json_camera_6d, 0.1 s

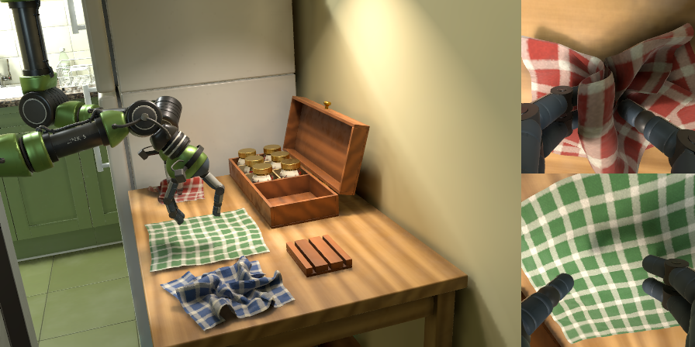R -138 86 1138, 15 93 33, -99 15 2, 63, tips 0 -41 145, 12 39 147, -12 39 147. L -245 43 1475, 8 95 29, -27 -25 93, 20, tips 0 17 143, 12 -20 146, -12 -20 146. Base. Camera 522, -7 -94 -33
{"right": {"position": [-0.138, 0.086, 1.138], "rotation": [0.027, 0.326, -0.945, -0.988, 0.151, 0.024], "gripper": 0.063, "thumb": [0.000, -0.041, 0.145], "index": [0.012, 0.039, 0.147], "middle": [-0.012, 0.039, 0.147]}, "left": {"position": [-0.245, 0.043, 1.475], "rotation": [-0.960, 0.155, -0.233, -0.267, -0.254, 0.930], "gripper": 0.020, "thumb": [0.000, 0.017, 0.143], "index": [0.012, -0.020, 0.146], "middle": [-0.012, -0.020, 0.146]}, "base": [0.000, 0.000, 0.000]}

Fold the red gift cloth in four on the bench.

{"right": {"position": [-0.138, 0.086, 1.138], "rotation": [0.027, 0.326, -0.945, -0.988, 0.151, 0.024], "gripper": 0.063, "thumb": [0.000, -0.040, 0.145], "index": [0.012, 0.039, 0.147], "middle": [-0.012, 0.039, 0.147]}, "left": {"position": [-0.244, 0.045, 1.473], "rotation": [-0.960, 0.154, -0.234, -0.267, -0.254, 0.930], "gripper": 0.035, "thumb": [0.000, 0.027, 0.146], "index": [0.012, -0.024, 0.147], "middle": [-0.012, -0.023, 0.146]}, "base": [0.000, 0.000, 0.000]}
